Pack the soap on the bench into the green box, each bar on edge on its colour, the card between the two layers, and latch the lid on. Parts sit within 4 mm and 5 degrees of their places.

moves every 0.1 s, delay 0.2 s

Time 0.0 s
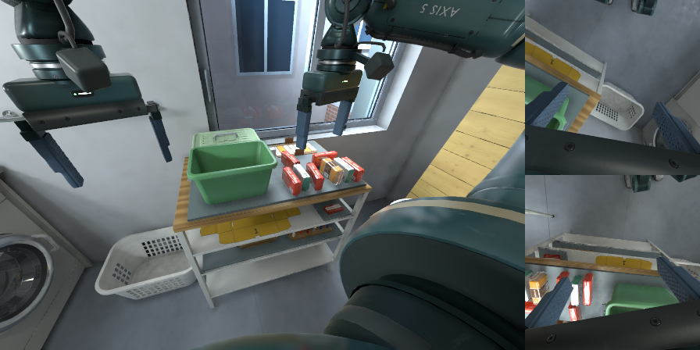C536 R533542339500600500419500441110e597503306 L446540307500600501419500441110e408498243

hold
R500497500 L500497500
R500491500e500491500 L500491500e500491500
R500483500e500482500 L500483500e500482500
R500477500e500477500 L500477500e500478500
R500474500e499477499 L500474500e501478500
R500477500e499478500 L500477500e501479500
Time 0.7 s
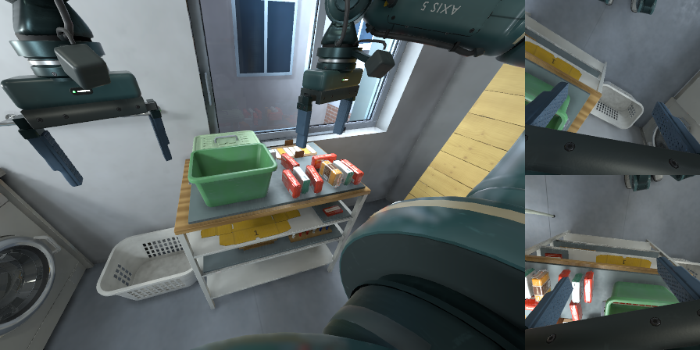C536 R533542339500600500419500441110e597504305 L446540307500600501419500441110e409499243

R500480500e500480500 L500480500e500480500
R500483500e501482501 L500483500e499481500
R500488500e502485501 L500488500e498483500
hold
hold
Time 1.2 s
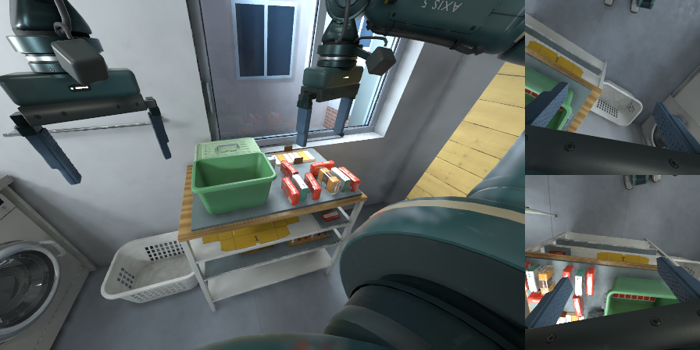C536 R533541339500600500419500441110e597503305 L446539307500600501419500441110e409499243

hold
hold
hold
B501500498
B507499491
B516498479
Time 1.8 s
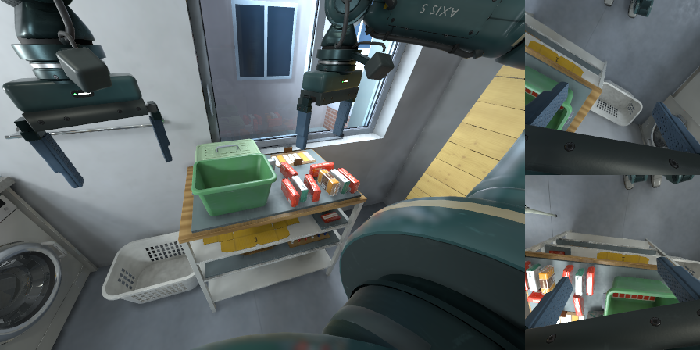C536 R533542339500600500419500441110e597503306 L446540307500600501419500441110e408498243

B526497466
B535495456
B543494446
B548493437
B552492432
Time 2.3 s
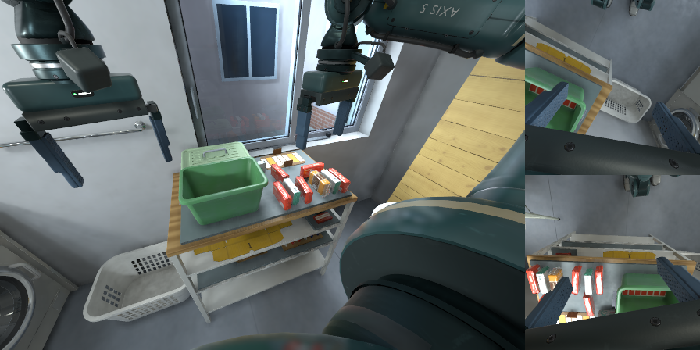C536 R533542339500600501419501441110e597503306 L446540307500600501419501441110e408498243

B556490427
L500500501 B557490425
B557490426
B555491427
B552491431
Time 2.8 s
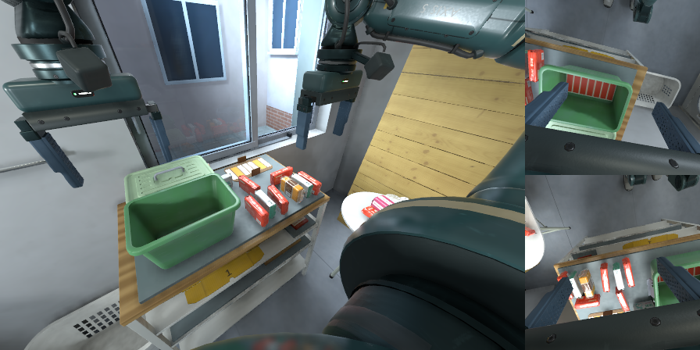C536 R533542339500600500419500441110e597503305 L446540307500600501419500441110e409498243

B546492439
B541494447
B533496456
B525497467
B516498479
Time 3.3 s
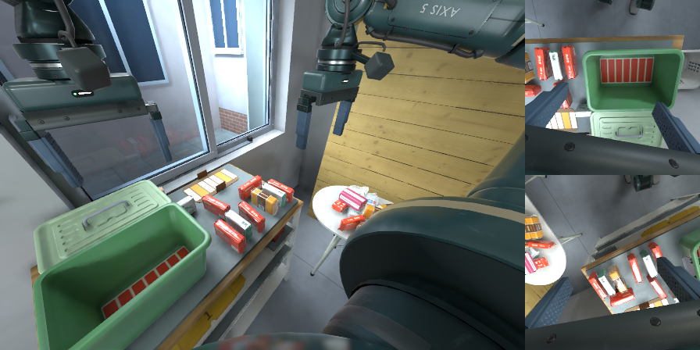C536 R533543339500600500419500441110e597503305 L446540307500600500419500441110e409498242

hold
hold
hold
hold
hold
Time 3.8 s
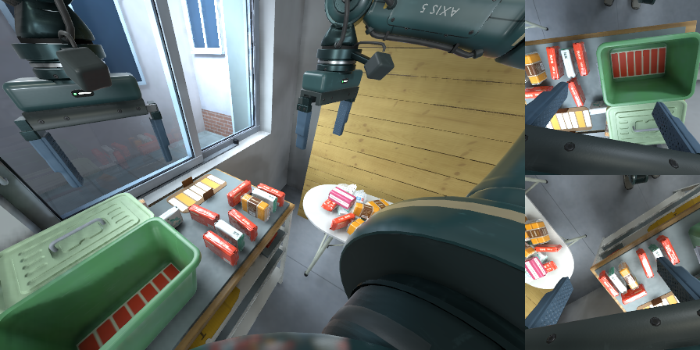C536 R533543339500600500419500441110e597503305 L446540307500600500419500441110e409498243

L487509504501491499460
L474518507502481498460
L464525509502475497460
L459528511503472498460
L457530512503470498460
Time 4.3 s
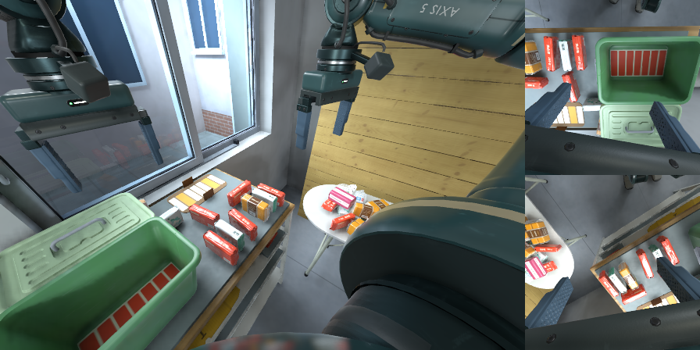C536 R532542339500600500419500441110e597503306 L440544308501600502429502430099e405500241

L457529512504469498460e485511491
L456528512504469499464
L457528512504470500500
L457529512504470500500
L455529512504470501500
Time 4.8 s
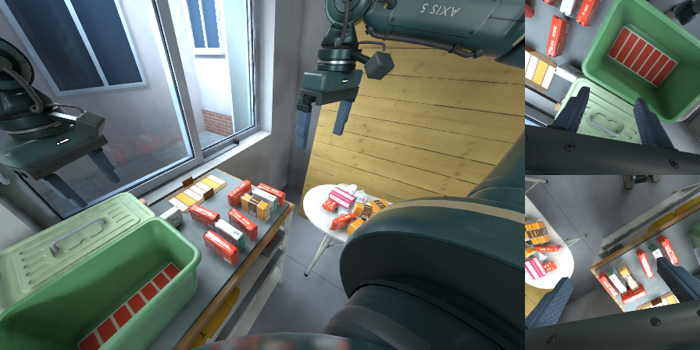C536 R533542339500600500419500441110e597503306 L417560314502600510478510403054e396507237

L455529512504470501500
L456529511505470501500
L456528511505470502500e499510507
L455528511504470503500e502512511
L456528511503470503500
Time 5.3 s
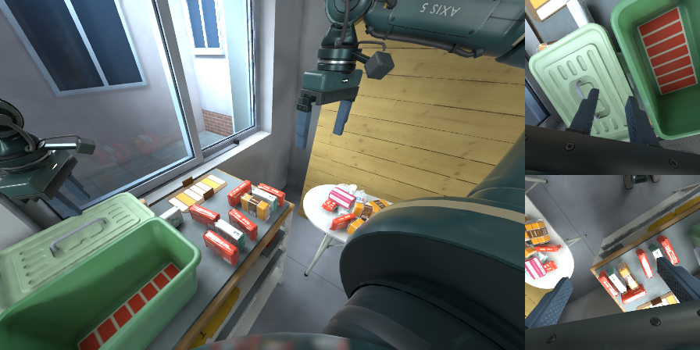C536 R533542339500600500419500441110e597503305 L392576320494598516535517408036e392516237

L459527510503472503500
L467521508503477503500
L478514506502485502500
L489507503501492502500
hold
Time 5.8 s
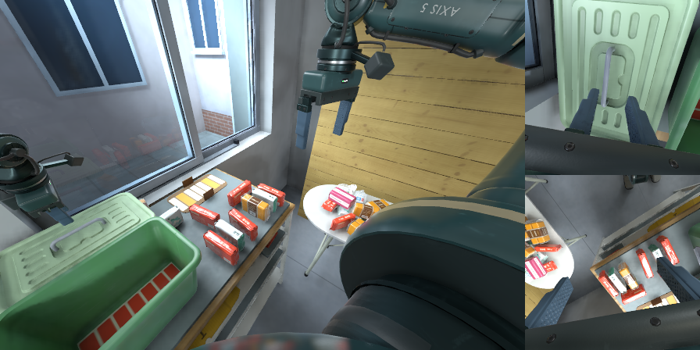C536 R533542339500600500419500441110e597503305 L369591325481597515576524440036e393525244

hold
hold
L498512503
L497523505
L497526505
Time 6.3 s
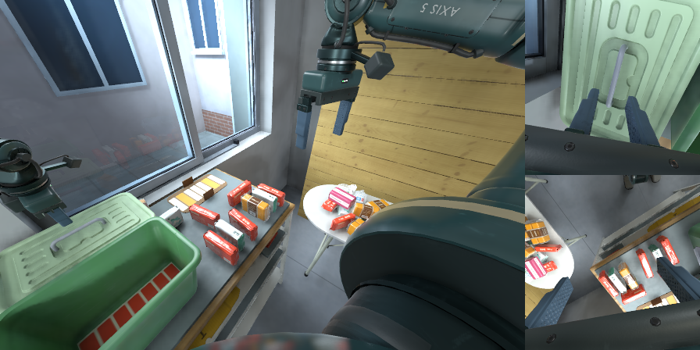C536 R533542339500600500419500441110e597503306 L366593326478597514580526446036e394526246

L497523504
L497520503
L497518503
L496517503
L496515502
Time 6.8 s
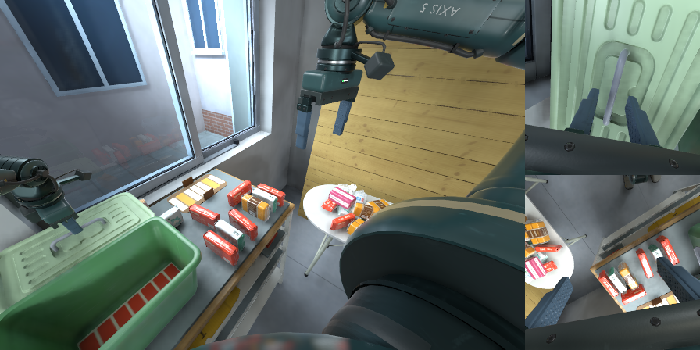C536 R533542339500600500419500441110e597503306 L364605328478597514580526446036e396535250

L498508501
hold
hold
L500500500500500499464
hold
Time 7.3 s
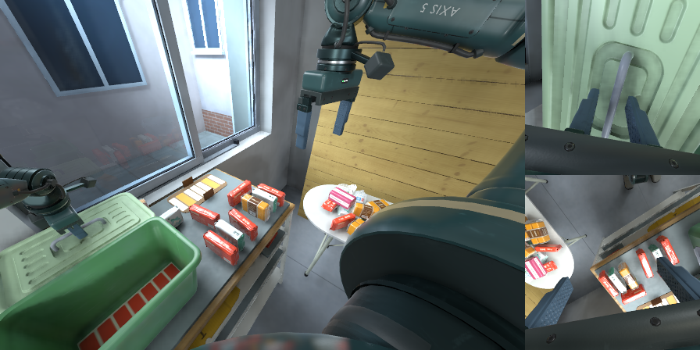C536 R533542339500600500419500441110e597503306 L363611329478597514580526446036e397540252

hold
hold
hold
hold
hold
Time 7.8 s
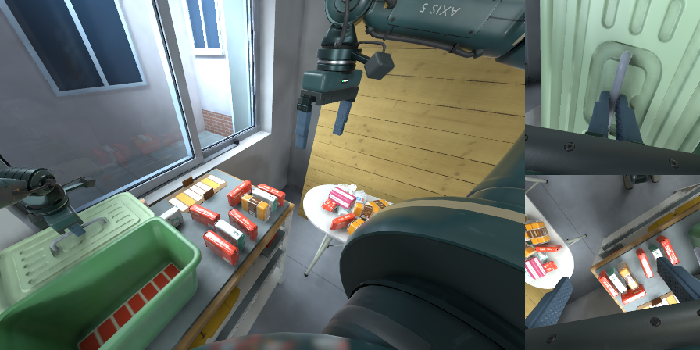C536 R533542339500600500419500441110e597503306 L363611329479597514580525446010e397540252

hold
L500482498
L499465493
L496458481
L495462468
L493471455
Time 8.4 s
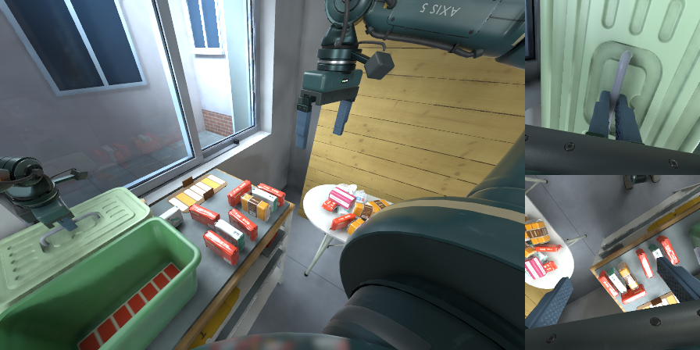C536 R533542339500600500419500441110e597503305 L363601326479597514580525446009e395535249

L493482445
L492489440e476487440
L493493440499500499500e479498439
L492494440e483505438
L492493439
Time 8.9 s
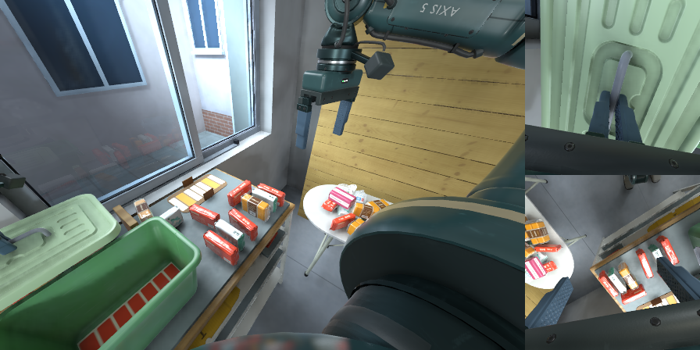C536 R533542339500600500419500441110e597503306 L359589299479597515580526446009e382520222

L492494440
L492494439e498517438
L492494440e502524440
L491493439e508524441
L491494440
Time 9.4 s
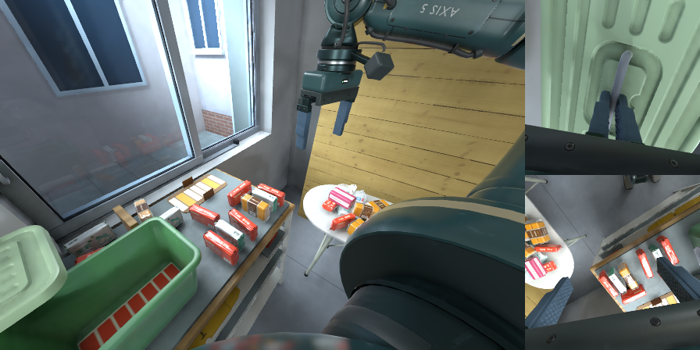C536 R533542339500600500419500441110e597503306 L356586266479597515580526445009e378525187

L492494440
L492493440
L492494443
L493496454
L495497468
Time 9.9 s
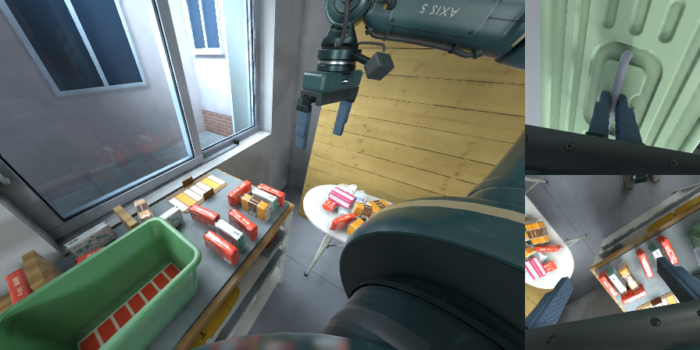C536 R533542339500600500419500441110e597503306 L352582233479597515580526446009e386541157

L498498483
hold
hold
hold
hold
R502499504500503501500
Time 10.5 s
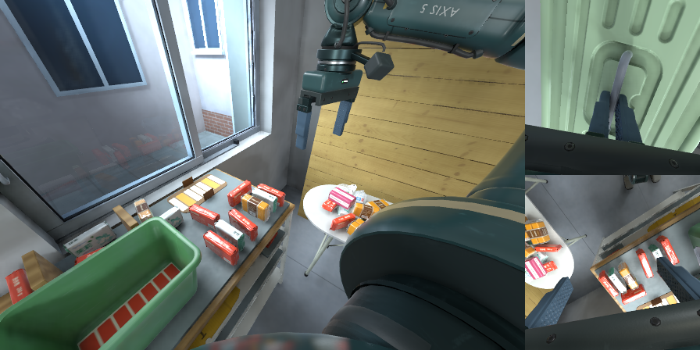C536 R533542339500600500419500441110e597503306 L350581221479597514580525446009e392550149

R504499510501507503500
R508498517502512506500 L500500500
R511498523503517508500
R515499529502522510500e512523504
R519501534501525511500e512529506
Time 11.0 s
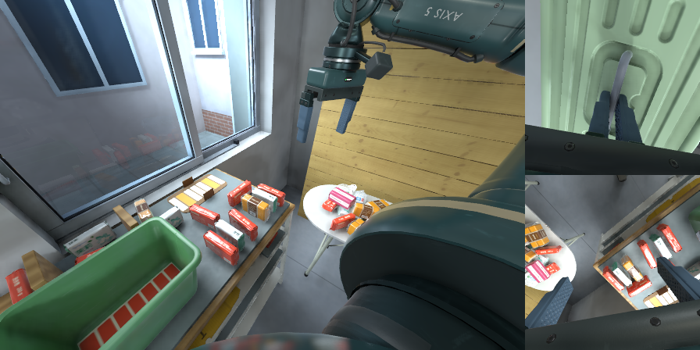C536 R535542344494600503412496453110e599505306 L350581221479597514580525446009e392550149

R524506539500530512500e512533506
R526511542499534513500e511536506
R528517545497536514500e508540509
R528525546494538514500e504543511
R526535546491540514500e499546515
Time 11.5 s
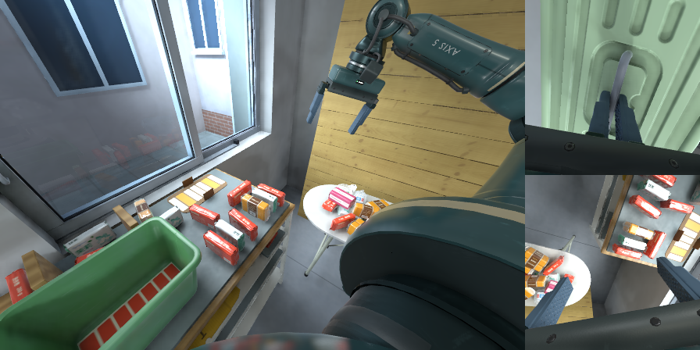C536 R546545365475596511404474506110e605522309 L350581221479597514580525446009e392550149

R521544545488540513500e492547517
R514551543485539511500e486545519
R505559539483538509500e479544521
R493563535482537507500e472542523
R483564530480535504500e466538522
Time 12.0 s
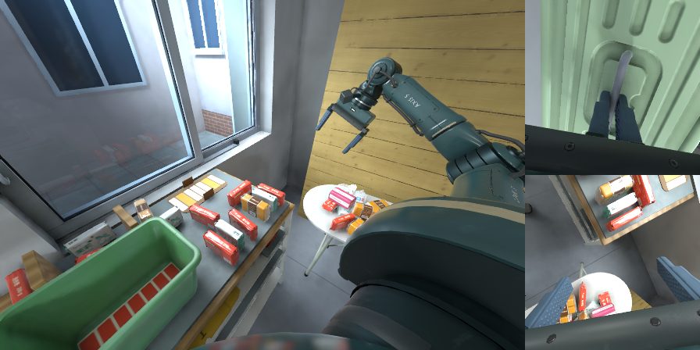C536 R555568390462591513443465575110e603547317 L350581221479597514580525446009e392550149

R473562525480532502500e460532524
R464558520482529498500
R457553515483527495500
R455543511485523493500
R453536508488521491500
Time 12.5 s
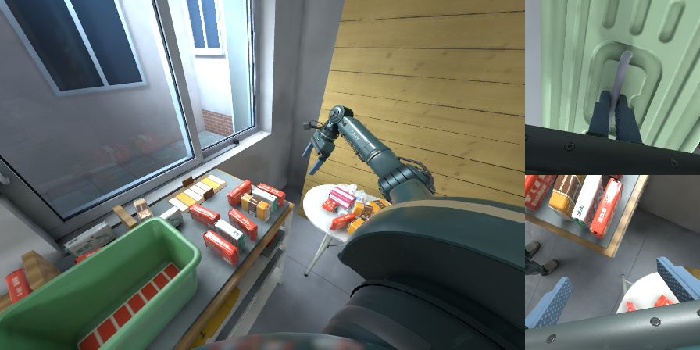C536 R541601403465594503500497600110e582566329 L350581221479597514580525446009e392550148

R454527505491519489500
R457520502494517489500
R461513501496514489500
R467507501498512489500
R472502501500511490500
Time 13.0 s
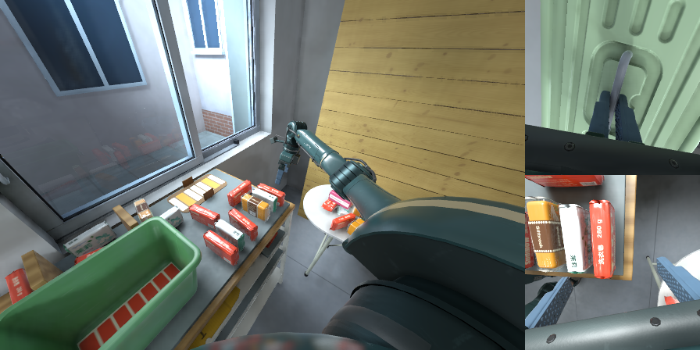C536 R516616406483598496537510592110e556569338 L350581221479597514580525446009e392550149

R477500501501509492500
R482499501501506494500
R487499500501504495500
R493499500501503497500
R498499500
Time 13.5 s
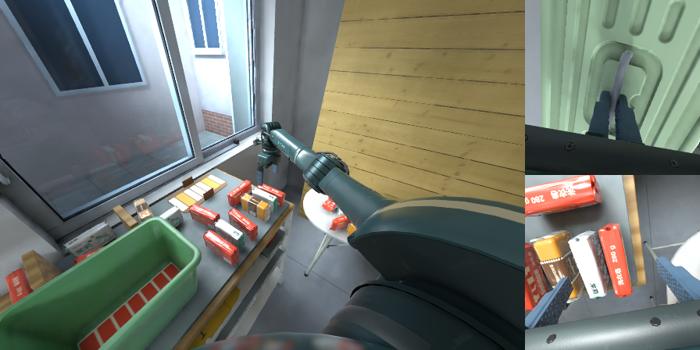C536 R503616407498600499553502585110e539565340 L350581221479597514580525446009e392550149

hold
R500500500
hold
R500500500500500500460
R501502500500500500460
R503504499500500500460
R505505499500499500460
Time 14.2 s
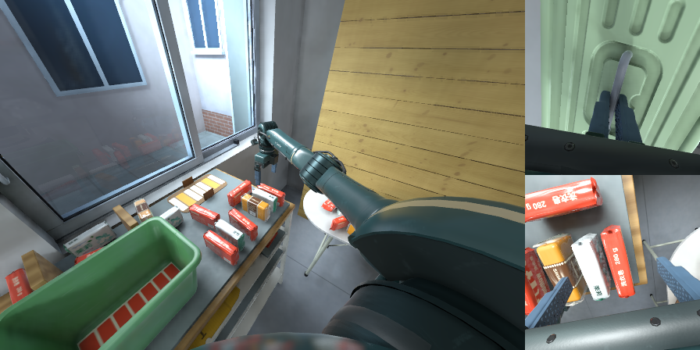C536 R501616407500600500555500583110e536564340 L350581221479597514580525446009e392550149

R505506499500499500460
R504506499500499500460
R503505499500500500468
R504505499500500500500
R504506498
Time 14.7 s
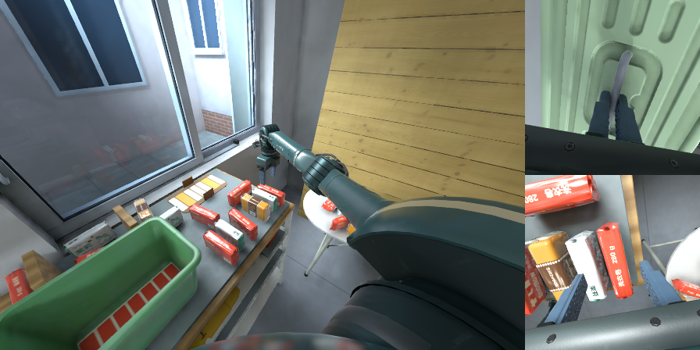C536 R503618406500600500554500584064e539566339 L350581221479597514580525446009e392550149

R504506498500499500500
R504506499
R503506499
R503507499500500499500
R504511499
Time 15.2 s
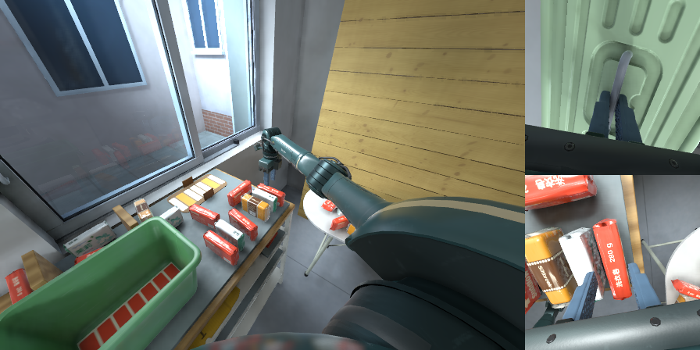C536 R505622406500600500553500585041e541569339 L350581221479597514580525446009e392550149

R505516499500499500500
R504519499
R502519499
R500513500
hold
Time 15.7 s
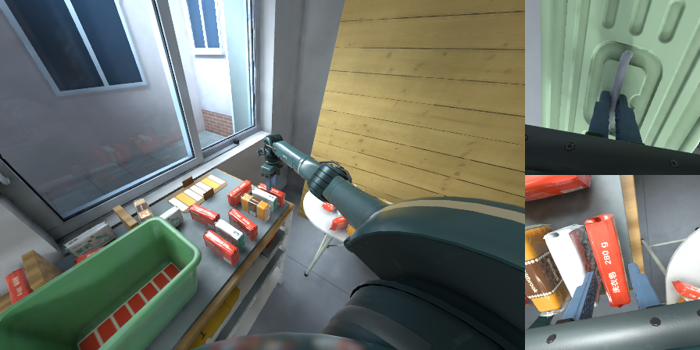C536 R507629405501600500552500585041e542571338 L350581221479597514580525446009e392550149

R500501500
R500500500500500500460
hold
hold
hold
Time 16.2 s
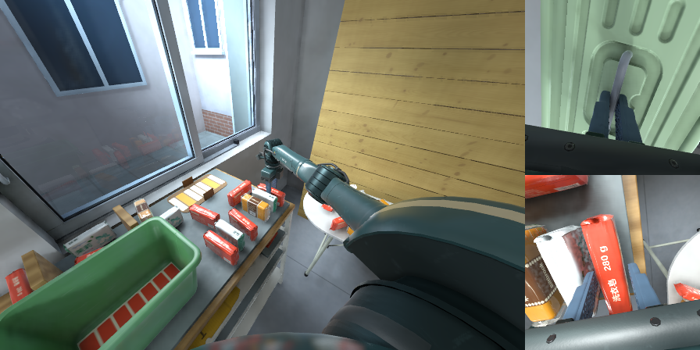C536 R507632405501600500552500585037e541572337 L350581221479597514580525446009e392550149

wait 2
R500480500
R498460500
R494446495e510490504
R487444486e509494501
R477455474501500499500
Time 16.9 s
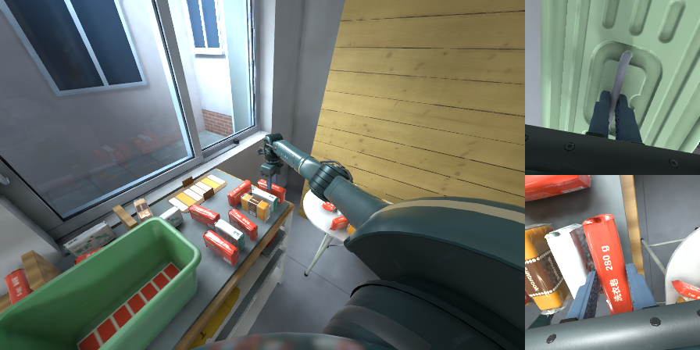C536 R507624405501600500552500585036e543570338 L350581221479597514580525446009e392550148

R466468463501500499500e506504498
R461478456501501499500e505499500
R459480453501501499500e503490503
R458483453e498484505 L500499500
R458484453501501499500e492479506
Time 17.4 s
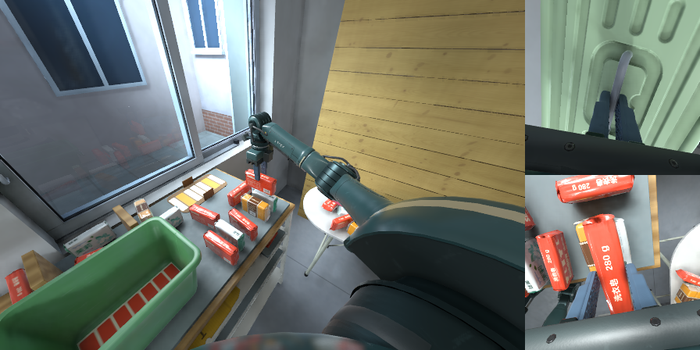C536 R493603389502600503553497585036e547569338 L350581221479597514580525446009e392550148

R458483453e486477506
R457482452e480472506
R457483452501501499500e474467505
R458483452e471467502
R459483452501501499500e465472498
